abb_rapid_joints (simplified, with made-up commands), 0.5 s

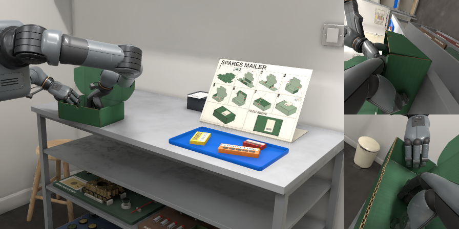R joints 69 47 -85 85 -73 41 136, 509 11 821, 0 -5 -100, 13 99 -5, 43, tips 17 17 124, 26 76 125, 6 77 124, -15 77 121. L joints 5 69 -35 129 54 -25 -47, 504 163 834, 63 -6 -78, -6 99 -13, 4, tips 17 -36 122, 24 -56 123, 6 -57 122, -14 -58 120. Torso joints 621. Base. Camera -570 -1277 1307, 75 60 -28, 63 -78 2
T_ROB_R: MoveAbsJ [68.5,47.1,-84.7,85.1,-73.2,40.9,135.7], v10, fine, tool0;
T_ROB_R: g_MoveTo 43.1;
T_ROB_R: Set_thumb [16.5,16.9,123.7];
T_ROB_R: Set_index [26.2,75.7,125.0];
T_ROB_R: Set_middle [5.6,77.2,124.4];
T_ROB_R: Set_ring [-15.2,76.7,121.1];
T_ROB_L: MoveAbsJ [4.8,68.7,-35.2,129.1,54.0,-25.1,-46.7], v10, fine, tool0;
T_ROB_L: g_MoveTo 3.9;
T_ROB_L: Set_thumb [17.0,-36.3,122.1];
T_ROB_L: Set_index [24.3,-56.0,123.0];
T_ROB_L: Set_middle [5.6,-57.3,122.5];
T_ROB_L: Set_ring [-13.6,-57.9,120.4];
Set_torso [621.2];
Set_base [0.0,0.0,0.0];

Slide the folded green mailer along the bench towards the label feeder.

T_ROB_R: MoveAbsJ [68.5,46.2,-85.5,83.7,-73.9,41.2,135.7], v20, fine, tool0;
T_ROB_R: g_MoveTo 47.1;
T_ROB_R: Set_thumb [16.5,17.7,123.6];
T_ROB_R: Set_index [27.1,83.7,125.3];
T_ROB_R: Set_middle [5.6,77.2,124.5];
T_ROB_R: Set_ring [-14.9,76.1,120.9];
T_ROB_L: MoveAbsJ [8.1,71.3,-40.9,125.9,64.6,-15.8,-57.0], v50, fine, tool0;
T_ROB_L: g_MoveTo 0.0;
T_ROB_L: Set_thumb [19.3,-48.2,118.2];
T_ROB_L: Set_index [24.3,-51.5,121.8];
T_ROB_L: Set_middle [5.6,-54.1,121.5];
T_ROB_L: Set_ring [-13.6,-53.8,119.4];
Set_torso [620.4];
